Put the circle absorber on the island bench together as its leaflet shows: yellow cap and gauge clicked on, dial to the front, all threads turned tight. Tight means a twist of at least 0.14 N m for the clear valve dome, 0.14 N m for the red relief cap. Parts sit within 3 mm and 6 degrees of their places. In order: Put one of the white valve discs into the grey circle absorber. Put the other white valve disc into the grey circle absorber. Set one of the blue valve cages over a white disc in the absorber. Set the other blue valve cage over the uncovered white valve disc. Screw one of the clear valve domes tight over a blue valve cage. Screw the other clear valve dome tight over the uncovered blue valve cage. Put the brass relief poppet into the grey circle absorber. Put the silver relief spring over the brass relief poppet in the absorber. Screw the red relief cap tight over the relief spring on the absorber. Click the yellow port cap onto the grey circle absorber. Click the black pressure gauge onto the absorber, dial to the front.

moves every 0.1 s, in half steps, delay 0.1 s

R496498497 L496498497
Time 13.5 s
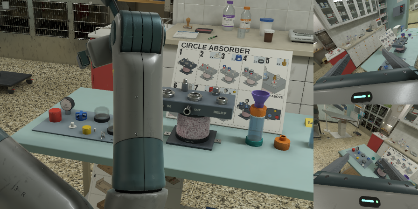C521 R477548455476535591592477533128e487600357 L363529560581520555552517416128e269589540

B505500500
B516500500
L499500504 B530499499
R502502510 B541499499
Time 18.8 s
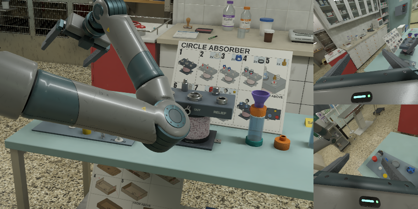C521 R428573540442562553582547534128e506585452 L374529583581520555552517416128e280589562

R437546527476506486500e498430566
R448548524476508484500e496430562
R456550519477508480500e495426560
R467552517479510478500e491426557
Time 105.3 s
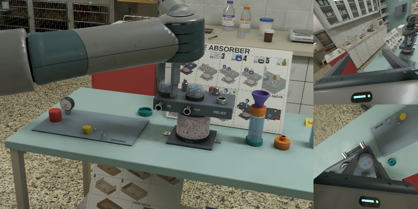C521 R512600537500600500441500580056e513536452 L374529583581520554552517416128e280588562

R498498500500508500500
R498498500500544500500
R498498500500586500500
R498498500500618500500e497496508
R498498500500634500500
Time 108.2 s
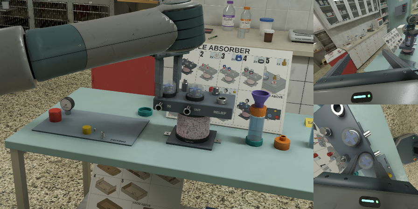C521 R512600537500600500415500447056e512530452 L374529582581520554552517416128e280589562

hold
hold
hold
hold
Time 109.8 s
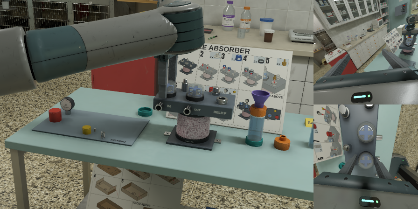C521 R512600537500600500480500402068e512532452 L374529583581520554552517416128e280588562

R498498498500348500500
R498498500500348500500
R498498498500348500500
R498498498500348500500e499506508
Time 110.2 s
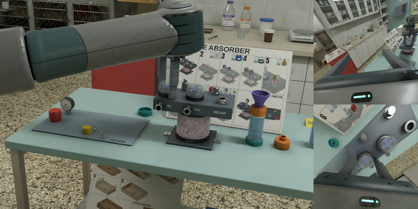C521 R512600537500600499559499420068e512533452 L374529583581520554552517416128e280588562

R498498498502348500500
R498498498502348500500
R498498498500348500500
R498498500500348500500
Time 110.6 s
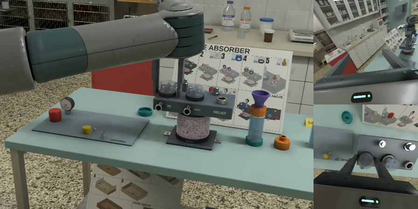C521 R512600537500600500600500490068e513534452 L374529583581520554552517416128e280588562

R498496500500348500500e497502506
R498498500500348500500
R498496498500348500500
R498496500500348500500
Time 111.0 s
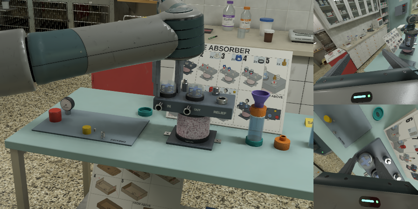C521 R512600538500600500574500567068e513535452 L374529583581520554552517416128e280589563

R498498498500348500500
R498498498500348500500e499504508
R498498498500348500500
R498498498500348500500
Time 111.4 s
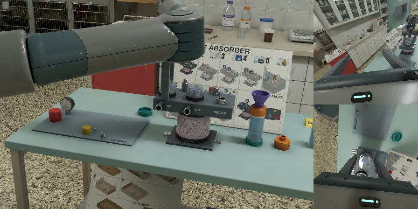C521 R512600538500600501500499600068e513535452 L374529583581520554552517416128e280588562

R498498498500348500500
R498498498500348500500
R498498500500350500500
R498498500500362500500e497498508
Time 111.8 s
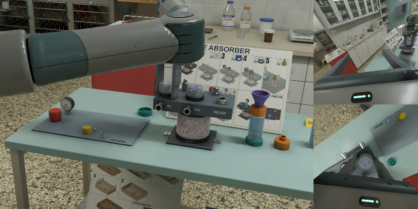C521 R512600537500600501426499567068e513537452 L374529583581520554552517416128e280588562

R498498500500380500500
R498498498500418500500
hold
hold
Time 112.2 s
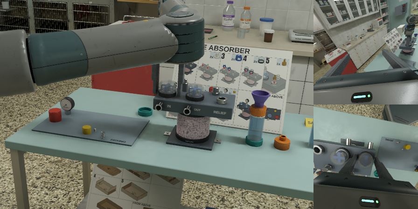C521 R512600538499600500403499522068e513536452 L374529583581520554552517416128e280588562

R498496498500494498483
hold
hold
hold
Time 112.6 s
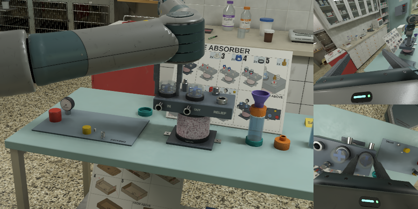C521 R512600537500600500402500518056e513536452 L374529583581520554552517416128e280588562

R496496499500508500500
R496496499500544500494
R496498499500586500500
R496498499500620500500
R496498499500636500500
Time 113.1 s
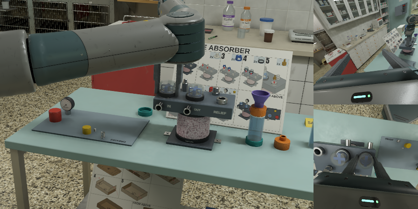C521 R512600537500600500410500544056e513537452 L374529583581520554552517416128e280588562

R496498499500642500500
R496498499500644500500e497494508
R496498499500644500500
R496498499500644500500
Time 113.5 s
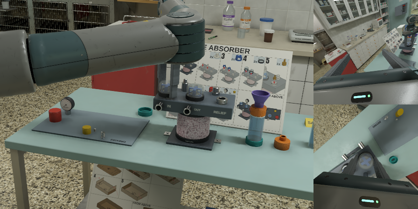C521 R512600537500600500466500594056e513536452 L374529583581520554552517416128e280589562

R496498499500644500500
R496498499500644500500
R496498499500644500500
R496498499500644500500e496492510
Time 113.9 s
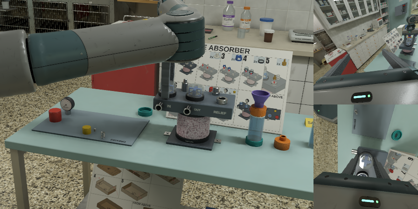C521 R512600537500600500543499590056e513536452 L374529583581520554552517416128e280588562

R496498499500644500500
R496498499500644500500
R496498499500644500500
R496498499500644500500
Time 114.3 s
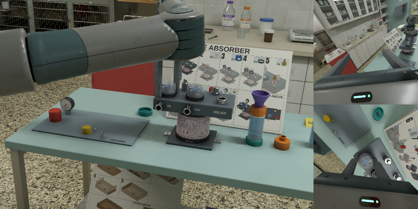C521 R512601537500600500594499533056e513534452 L374529583581520554552517416128e280588562

R496498499500644500500e496494512
R496498499500644500500
R496498499500644500500
R496498499500642500500
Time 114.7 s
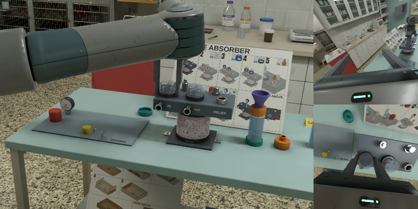C521 R512601537501600500590499456056e513534452 L374529583581520554552517416128e280588562

R496498499500630500500e495490505
R496498499500612500500
R496498499500578500500
hold
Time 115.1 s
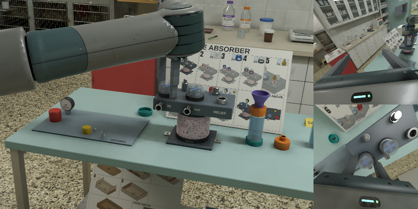C521 R512601537500600500547500412056e512532452 L374529583581520554552517416128e280589562

R498496500
hold
hold
hold
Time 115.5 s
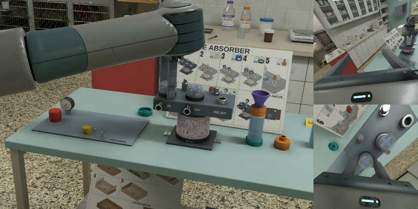C521 R512601537500600499532499405056e512532452 L374529583581520554552517416128e280589563

R498496500500506500514
hold
hold
hold
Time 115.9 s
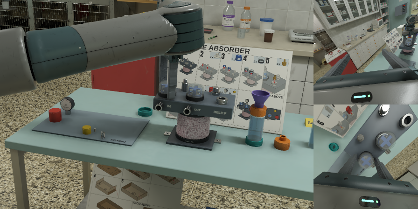C521 R512600538500600499530499405070e512532452 L373529583581520554552517416128e280588563

hold
hold
R498476498
R498454498
R498426500500498500500
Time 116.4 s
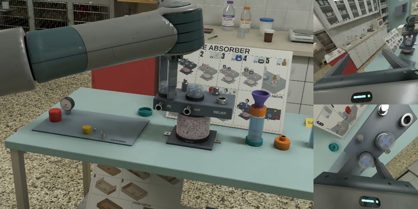C521 R512599538500600499529499404070e512531452 L374529583581520554552517416128e280588563

R492412501500494500460
R467422515500482500460
R438444531500468500465
R407482548500460500500
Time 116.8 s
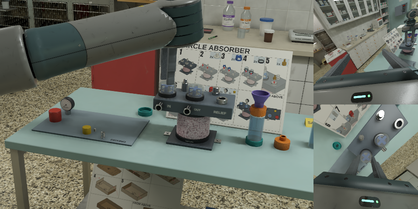C521 R510587539500600500534500406030e510526454 L374529582581520554552517416128e280588563

R387514559500458500500
R377536564500460500500
R372544565500460500500e460512585
R372544565500460500500e453512590
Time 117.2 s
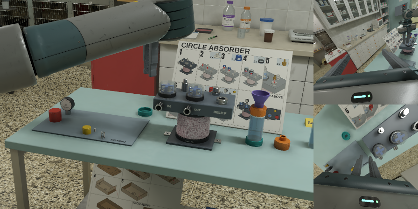C521 R492589548500600499555499416023e505527466 L374529583581520554552517416128e280588563

R372546565500460500500
R372548565500460500500
R372548565502460502500
R372548565502460502500
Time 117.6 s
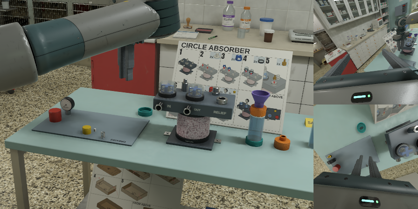C521 R472597559501600499572499430023e497529480 L373529583581520554552517416128e280588562

R374546565502462502500
R372546565502462500500
R372546565502462500500
R372548565500460500500
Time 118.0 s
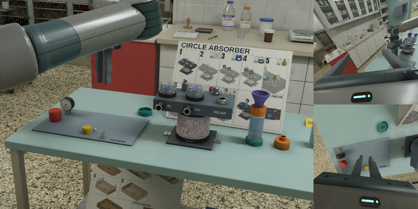C521 R452604569500600499585500447023e485534494 L373529583581520555552517416128e280588562

R374546565502460500500
R374546565502460500500
R381548562502462500500
R401556549502464500500
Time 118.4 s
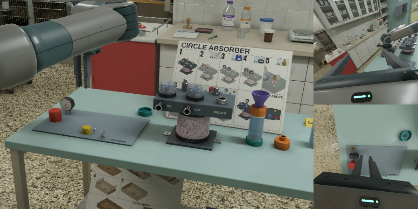C521 R435611579500600499594499465023e474538504 L373529583581520555552517416128e280588562

R428564535502468500500
R458560520502478500500
R480550509
R494532501
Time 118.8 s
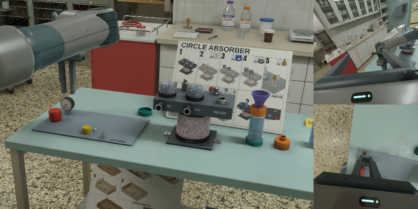C521 R421622586500600499599499483023e461545512 L373529583581520554552517416128e280588562

R498518498
R500508498
hold
hold
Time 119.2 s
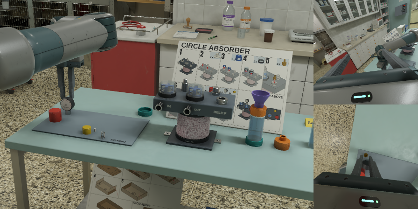C521 R420625587500600500599500484023e460547512 L373529583581520554552517416128e280588562

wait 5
R503498496
hold
hold
hold
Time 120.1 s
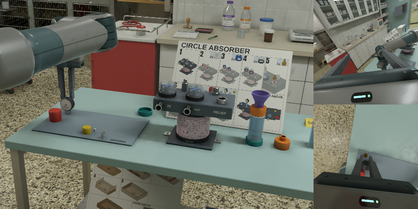C521 R420626587500600500599500484023e461547512 L373529583581520554552517416128e280588562

hold
R501506496
R501516496
R501526496
R501530496e491514505
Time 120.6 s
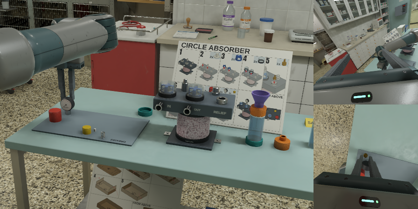C521 R420628586500600500599500484023e461548512 L373529583581520554552517416128e280588562

R500528498
R500522498
R501514496
hold
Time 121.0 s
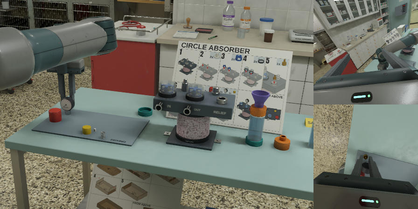C521 R420632586500600500599500484023e460550512 L373529583581520554552517416128e280588562

hold
R502500498500500500483
hold
R500498498
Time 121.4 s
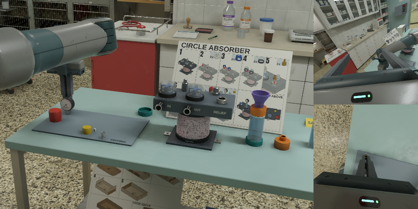C521 R420632586500600500599500484006e460550512 L373529583581520554552517416128e280588562

hold
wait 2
R501478496
R501454496
R507420495500504500500
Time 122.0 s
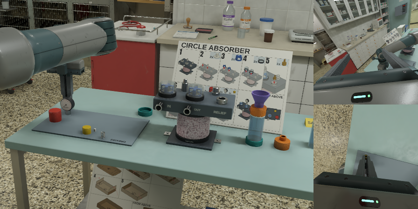C521 R420630586500600500599500484006e460548512 L373529583581520554552517416128e280588562

R516398490500508500500
R538388480500514500500
R562390467500516500500
R588406455500518500500
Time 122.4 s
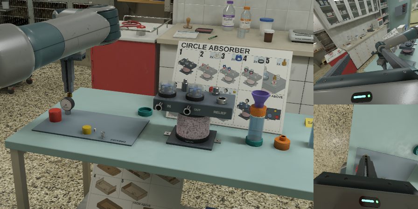C521 R425614584501600500598499478006e465539509 L373529583581520554552517416128e280588562

R605424448500518502500
R617440441500518502500
R621448438500516500500
R623450438500516500500
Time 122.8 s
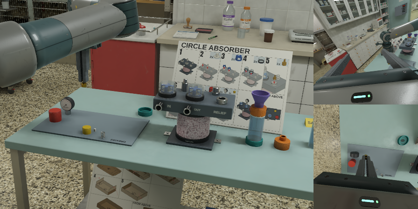C521 R440604577500600500595500470006e476534502 L373529583582520554552517416128e280588562

R623452438498516500500
R623452438498516500500
R623454438498516500500
R623454436500516500500
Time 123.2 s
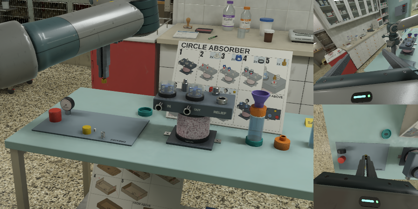C521 R462596567500600500592500461006e491530487 L373529583581520554552517416128e280588562

R623452436500516500500
R623452436500516500500e548482427
R623454436498516500500e541482430
R623454438498516500500e535480435
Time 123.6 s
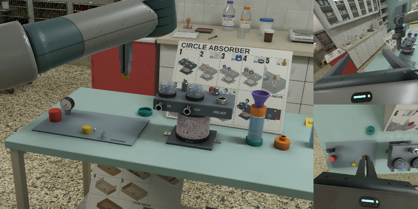C521 R482589557500600500588500452006e500527474 L373529583581520554552517416128e280589562

R623452438498516500500e532486438
R623452438500516500500e529488442
R623452438500516498500
R623452438500516498500
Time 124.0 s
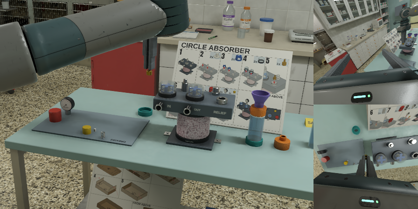C521 R502582548499600500583500445006e506524463 L374529583581520554552517416128e280588562

R621454438500516498500
R621454438500518500500
R623452438500518500500
R623454438498516500500
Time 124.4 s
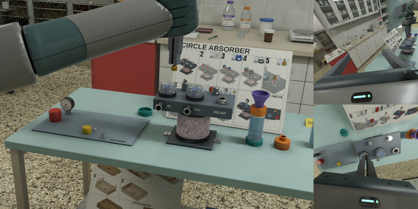C521 R522574539499600500578501437006e509523455 L374529583581520554552517416128e280588562

R623458438498516498500
R623474438500518498500
R619496438500522498500
R606534446500524498500
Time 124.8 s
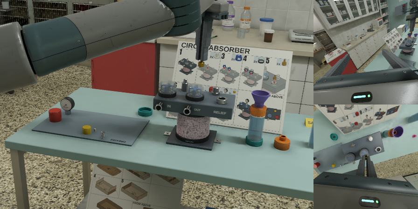C521 R542570529499600500571501430006e510522452 L374529583581520554552517416128e280588562

R586570455498524498500
R557590471498520498500
R533592481498516498500
R514574490500510498500e509530495
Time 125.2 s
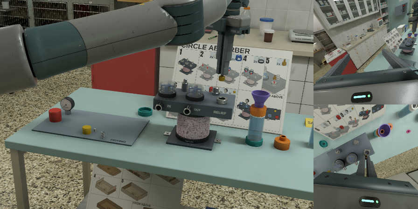C521 R553582524499600499563500422006e512528451 L374529583581520554552517416128e280588562

R503552494
R498530498
R496518497
hold
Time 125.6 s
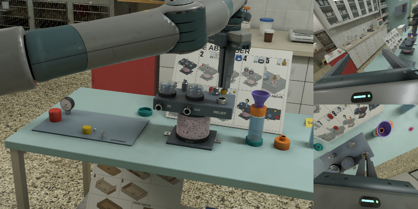C521 R554590523500600499561499421006e513530449 L374529582581520554552517416128e280588562

hold
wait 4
R496496499
R494496501
hold
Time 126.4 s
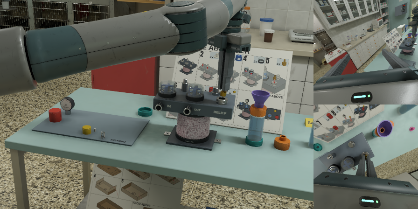C521 R554590523500600499561500421006e513531449 L374529583581520554552517416128e280588562

hold
hold
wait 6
R496504497
R495512495
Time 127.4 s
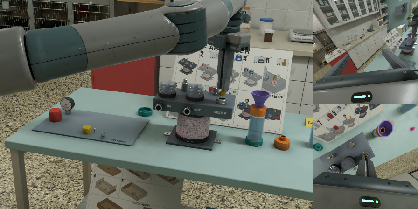C521 R554590524500600499561500421006e513531449 L374529583581520554552517416128e280588562

R495520495
R496524497
R496526497
R496524499
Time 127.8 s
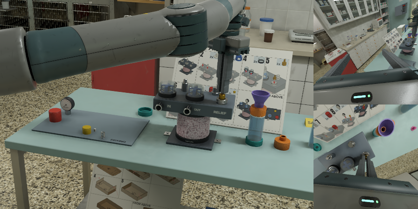C521 R553593523500600499561499421006e514533448 L374529583581520554552517416128e280588562

R496516499
hold
R498500498
hold
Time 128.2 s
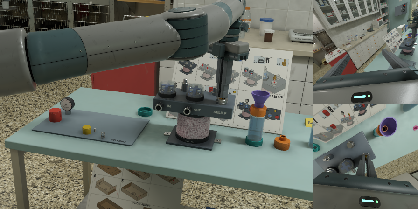C521 R553596523500600499561499421006e514534448 L374529583581520554552517416128e280588562

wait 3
R498500498
hold
hold
R498500498500502500513
hold
hold
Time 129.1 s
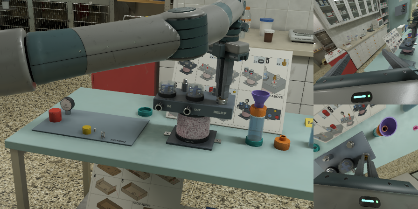C521 R553597523500600499560500420019e514534448 L374529583581520554552517416128e280589562

hold
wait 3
R496474499500498500500
R494448499502496498510
R480416501505492497500
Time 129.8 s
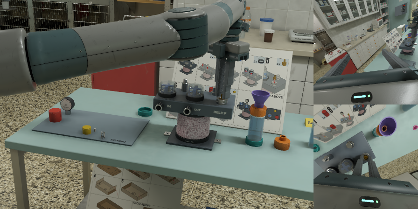C521 R553594523500600500561500421029e514533448 L374529583581520554552517416128e280588562

R457400503507488493500
R420414504509484493500
R388444507509482491500
R365478507509482493500
